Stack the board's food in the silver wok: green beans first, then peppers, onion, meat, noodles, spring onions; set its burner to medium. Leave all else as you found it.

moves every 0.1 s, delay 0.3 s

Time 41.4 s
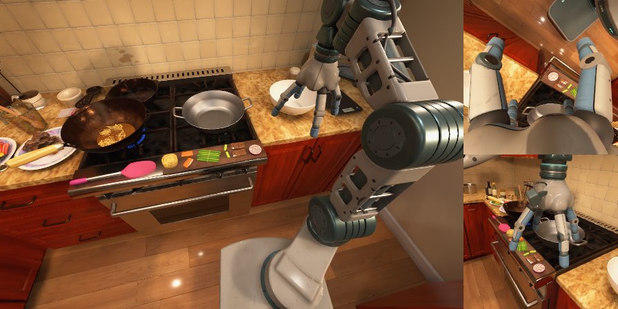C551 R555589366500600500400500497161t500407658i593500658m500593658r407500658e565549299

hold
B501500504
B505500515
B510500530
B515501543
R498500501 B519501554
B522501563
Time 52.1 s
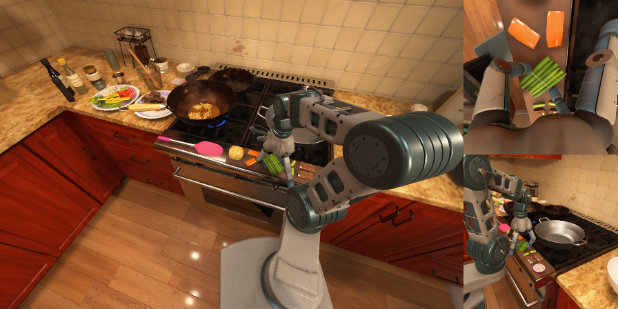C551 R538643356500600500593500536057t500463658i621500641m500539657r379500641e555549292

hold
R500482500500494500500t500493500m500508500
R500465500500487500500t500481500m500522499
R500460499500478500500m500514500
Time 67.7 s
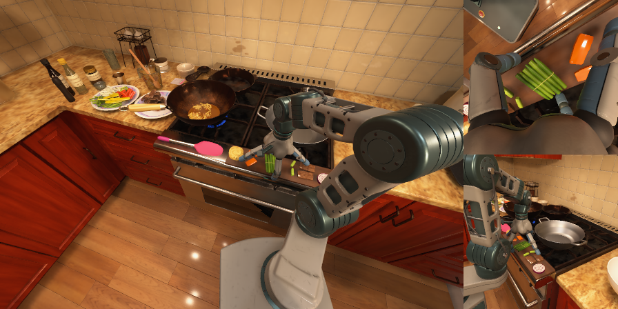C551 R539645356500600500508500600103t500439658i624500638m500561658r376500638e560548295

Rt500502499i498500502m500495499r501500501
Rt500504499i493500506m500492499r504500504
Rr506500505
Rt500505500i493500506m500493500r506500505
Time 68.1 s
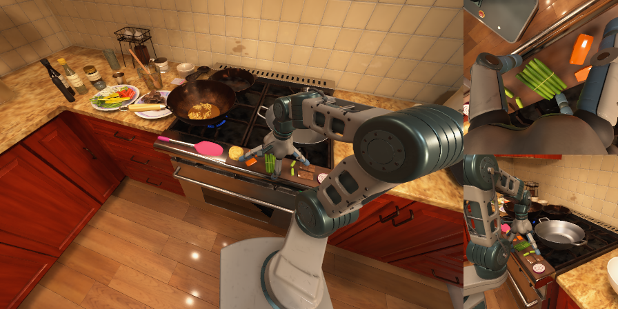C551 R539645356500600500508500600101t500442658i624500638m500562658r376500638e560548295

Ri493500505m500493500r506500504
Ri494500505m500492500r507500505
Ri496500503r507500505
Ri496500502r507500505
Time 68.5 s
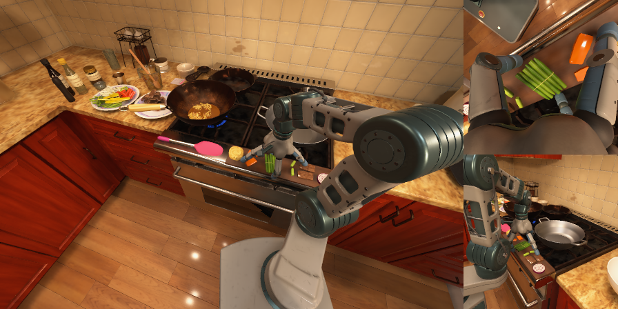C551 R539645356500600500508500600098t500443657i618500644m500560657r381500643e560548295

R500500500t500504500i500500499r507500505
Ri500500499r507500505
R499500500t500504500i496500503m500492499r507500504
R499500500
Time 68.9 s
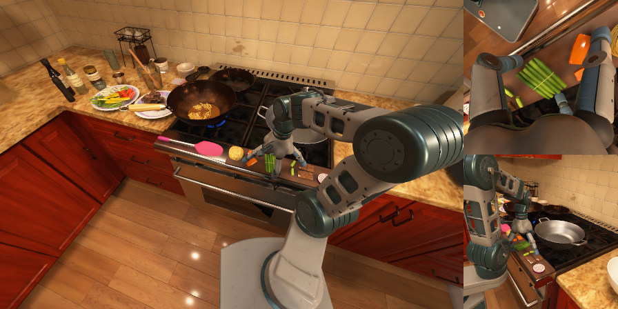C551 R539644356501600500508500600096t500444657i611500648m500559658r386500646e560548295

R499500499t500504500m500492500r505500503
R500499499500499501500t500504500i498500501m500493500
R500496499t500504500i500500499m500493500
R500493500t500504500i501500499m500493500
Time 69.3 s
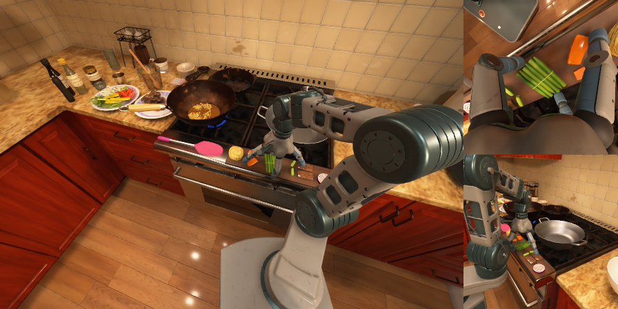C551 R539644356501600500508500600089t500447657i609500650m500555657r390500649e560548294

R500489500t500505499i499500500m500494499
R500486500i499500501m500494499
R500484500t500505499
R500484500m500493499
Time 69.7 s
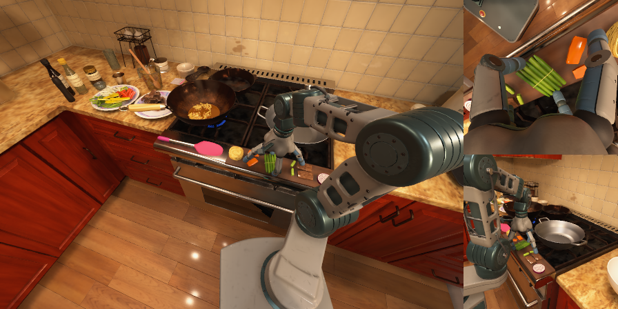C551 R539642356500600500507500600083t500450657i608500650m500551657r393500650e560549293

R500489500t500504500
hold
hold
hold
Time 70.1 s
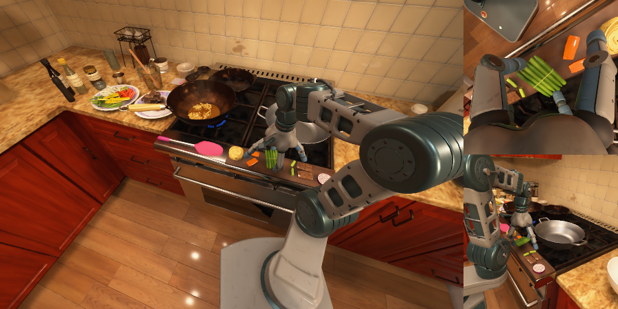C551 R539635356500600500507500600082t500451657i607500651m500551657r393500651e561549291

Ri496500502r504500502
Ri497500502
Ri496500502
Ri496500502r504500502
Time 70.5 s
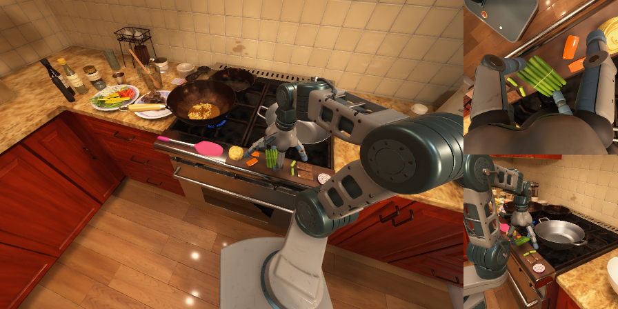C551 R539635356500600500507500600082t500451657i607500651m500551657r393500651e561549291

hold
Ri496500502r504500502
Rr504500502
Ri496500502
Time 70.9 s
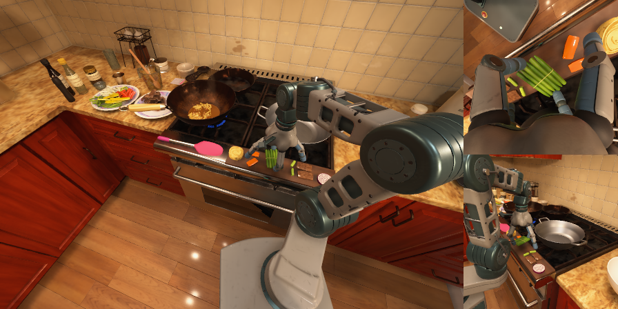C551 R539635356500600500507500600082t500451657i602500654m500551657r398500653e561549291

Ri496500502r504500502
hold
hold
R500488500i485500505r515500505
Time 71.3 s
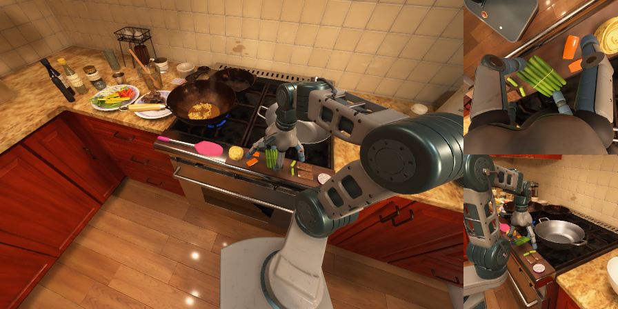C551 R539635356500600500507500600082t500451657i598500656m500551657r401500655e561549291

R501475501
R504464507i485500505r515500505
R510461514i487500503r515500504
R519470527i490500502r515500503
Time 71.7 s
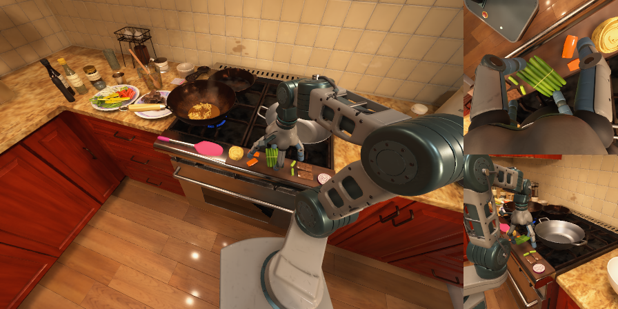C551 R539633356500600500507500600082t500451657i593500658m500551657r406500657e561549290

R526483537i492500501r515500502
R530493543
R531498544
R532500543
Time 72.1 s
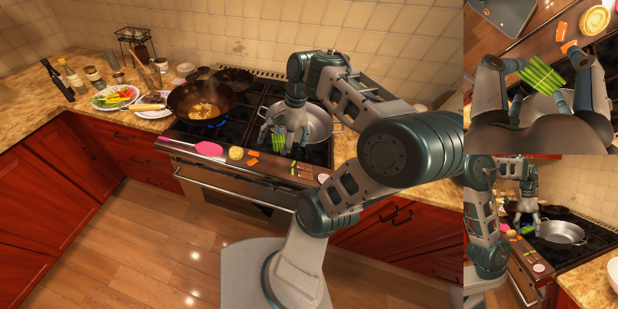C551 R544618364500600500507500600082t500451657i575500663m500551657r428500663e560549292

R532502544
R532504545
R530508543
R524521535
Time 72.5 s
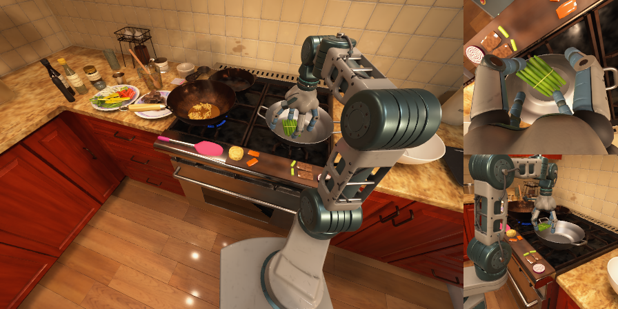C551 R557616382499600499507501600082t500451657i572500663m500551657r435500664e560549308

R517535525
R509542513
R504541504
R501533500
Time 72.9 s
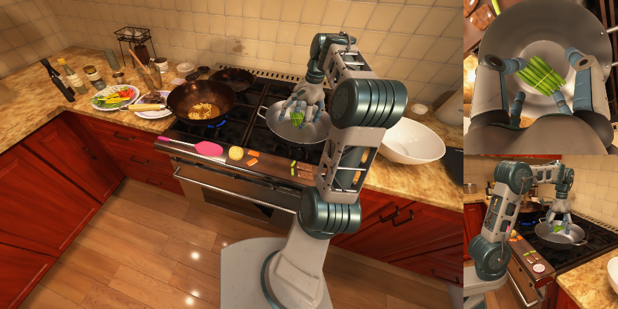C551 R568622398499600499507501600082t500451657i572500663m500551657r435500664e562554325

R500523500
R500512500
R500504500
Ri494500500r508500500
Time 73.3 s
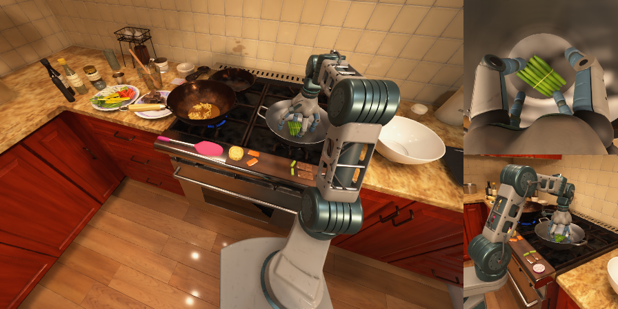C551 R570636400500600499507501600082t500451657i572500663m500551657r435500664e564557330

hold
hold
Rt500486500i505500497m500513500r495500498
Rt500480499i505500497m500514500r495500498
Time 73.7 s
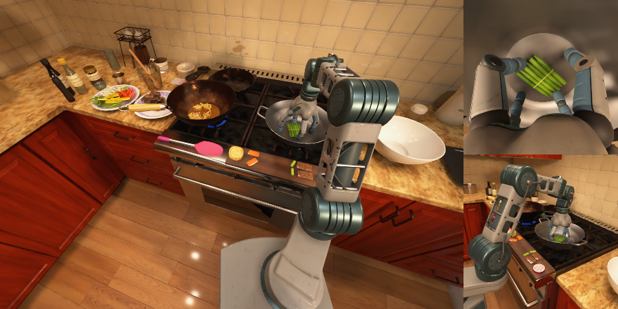C551 R570639400500600500507500600082t500451657i569500663m500551657r437500664e564557330

Rt500480499i505500497m500514500r495500498
Rt500498500i505500497m500504500r495500497
Rt500507501i504500497m500498500r495500497
Rt500510501i502500498m500496500r495500497
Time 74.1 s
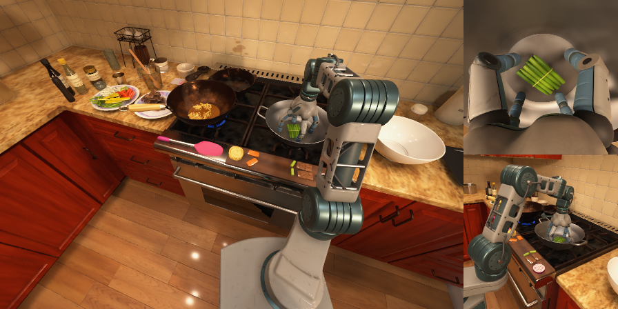C551 R570639400500600500507500600107t500436657i571500661m500562658r436500662e563557330

Rt500506500i499500499r499500498
Rm500498500r502500499
Rr503500499
Rm500499500
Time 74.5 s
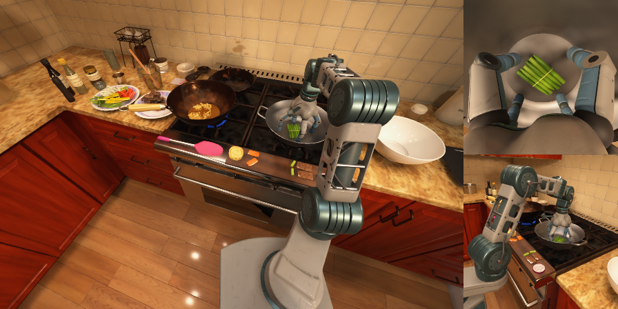C551 R570639400500600500507500600103t500440658i574500658m500562658r430500659e564557330

hold
hold
R499479501t500512500i546500484m500488500r452500488e502499496
R497457500i551500480r442500480
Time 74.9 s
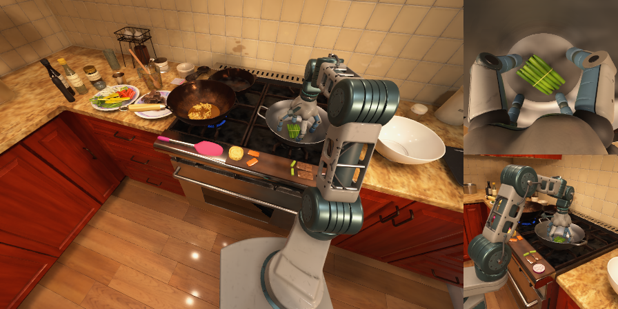C551 R570639400500600500507500600100t500442657i573500658m500561658r433500658e564557330

R491447494500497500500t500512500m500488500
R481451487500493500500t500512500m500488500r479500486
R468468476500490500500t500512500m500488500
R457485466500488500500t500512500m500487500
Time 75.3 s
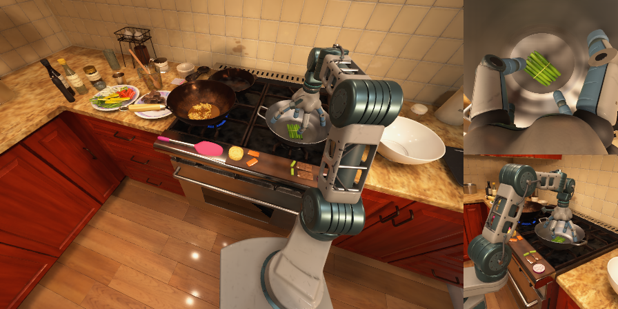C551 R569628400500600500507500600080t500453657i614500645m500551658r388500647e564557328

R451496461499487500500t500511500m500487500
R450499460499486500500t500505500m500488500
R451500460499486500500t500504500m500494500
R450500460499486500500t500502499m500497499
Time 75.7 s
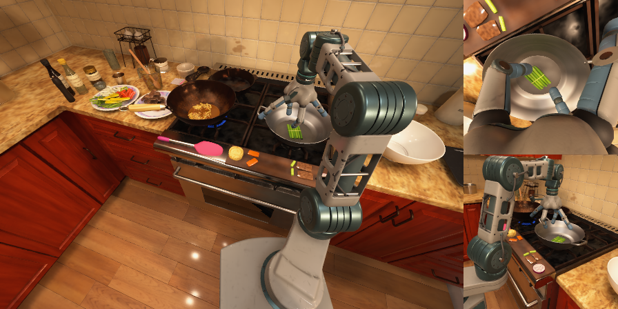C551 R555617389500600501492499600051t500467658i624500638m500537658r376500638e559552318

R450500460499486501500t500507498i498500502m500493497r501500501
R451502461499487501500t500501500i501500500m500499500r500500499
R455513463499488501500t500499501
R460525469499490500500m500502501r499500499
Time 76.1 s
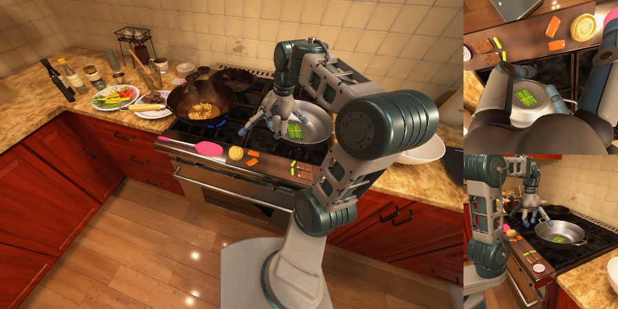C551 R534617372501600501472499596037t500473657i624500638m500528657r376500638e556549304

R474533480499493500500
R489532491
R498520497
R500507500
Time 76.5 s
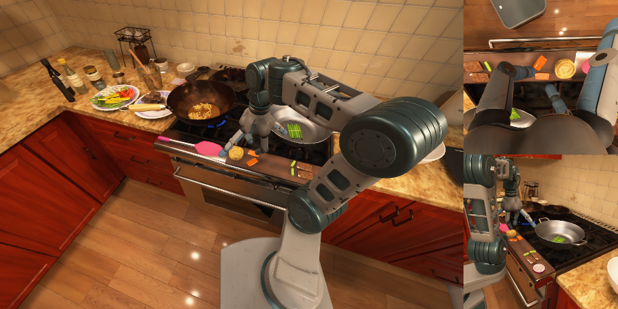C551 R517624358501600501458500591035t500473658i624500638m500527657r376500638e555548298

hold
R500500500
hold
R501504501500498500500m500499500
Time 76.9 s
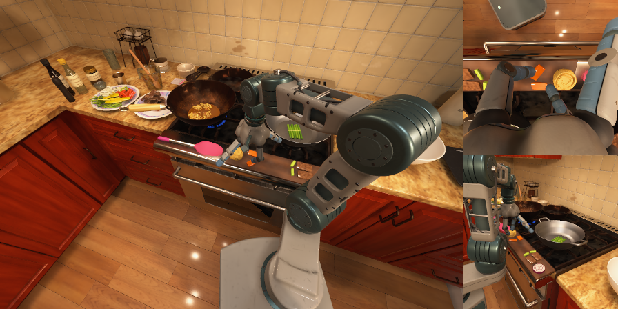C551 R515631357500600500456500590035t500473658i624500638m500527657r376500638e554548299

R504512503500495500500
R506520504500492500500
R507524504500490500500
R506522503500492500500
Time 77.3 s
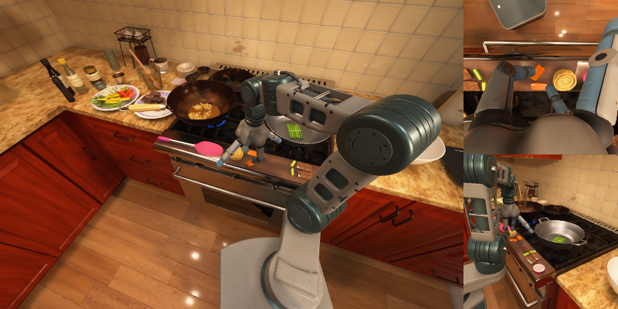C551 R515631357500600500455500590035t500473658i624500638m500527657r376500638e554548299

R503518502
R501511501
hold
R501501499
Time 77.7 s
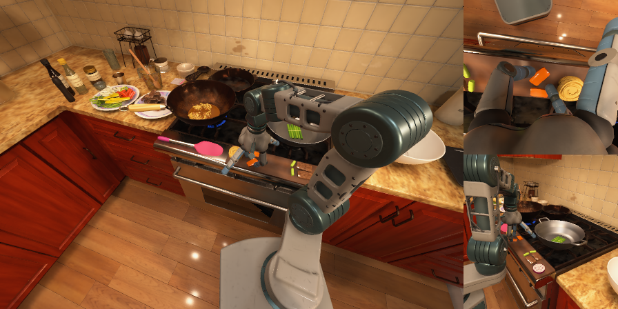C551 R518641359500600500444500583034t500473658i624500638m500526657r376500638e553548302

Rm500501501
hold
R501501500500500500500t500505500m500496501
R500500500
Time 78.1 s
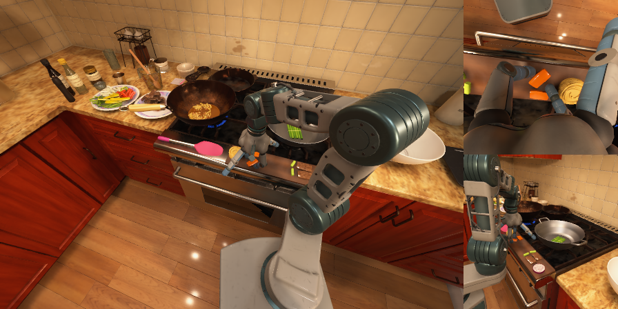C551 R518643359500600500444500583034t500473657i624500638m500526657r376500638e553548303

Rt500505500m500495500
R500500499t500505500m500494500
Rt500505500m500494500
Rt500505500m500494500
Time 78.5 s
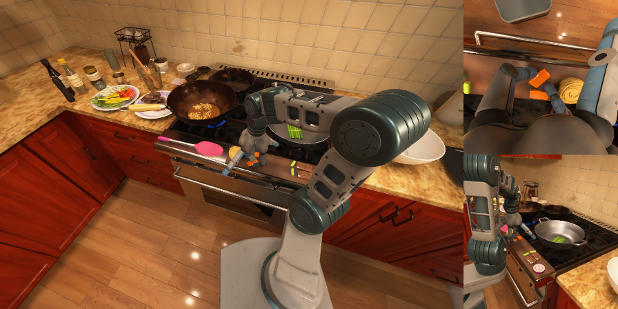C551 R518643359500600501444499583027t500478658i624500638m500524658r376500638e553548302

Rt500505500m500494500
Rt500503500m500496500
R501500500t500501499i499500501m500497498r502500502
Ri498500502r504500503
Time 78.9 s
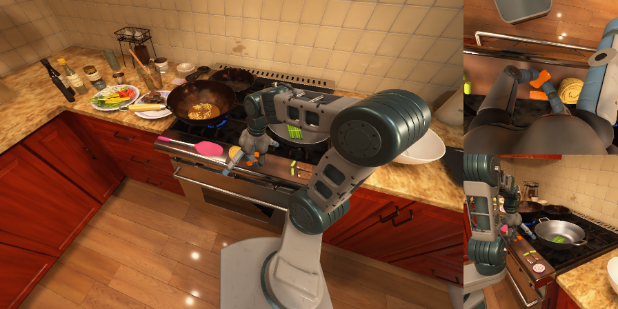C551 R518643359500600500444500583016t500483658i624500638m500518658r376500638e553548302

Ri497500502r504500504
Ri498500502r504500503
R501500498500499500500i498500502
R503500493500496500500t500502499i497500503m500498499e508500496
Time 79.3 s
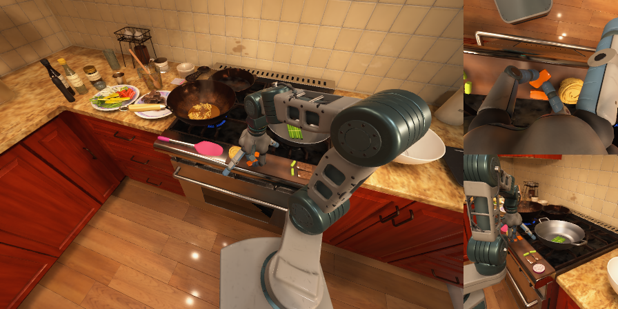C551 R518643359500600500444500583015t500483658i623500639m500517658r378500640e553548302

R505500488500494500500i498500502
R507500486500494500500i500500499
R506500487500487500500
R505500489500476500500
